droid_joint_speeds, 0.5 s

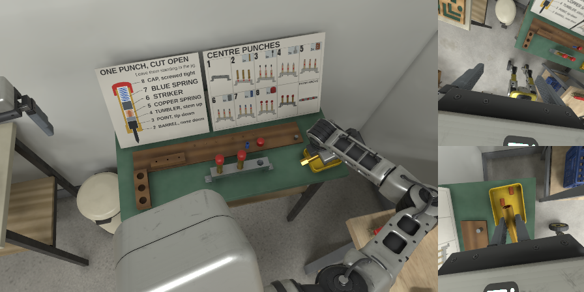R joints 59 71 -73 93 60 -82 -69, 435 -476 87, 7 -32 -94, -100 -8 -5, 19. L joints 145 23 -129 50 -45 113 -161, 473 254 540, 0 0 -100, 0 -100 0, 110. Torso joints 466. Base. Camera 102 -10 1024, 44 -14 -89, -31 -95 0

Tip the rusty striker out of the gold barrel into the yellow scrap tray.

[0.05, 0.14, 0.00, 0.63, -0.51, -0.04, 0.08, 1.00, 0.00, 0.00, 0.00, 0.00, 0.00, 0.00, 0.00, 0.00, 0.000, 0.000, 0.000, 0.000]
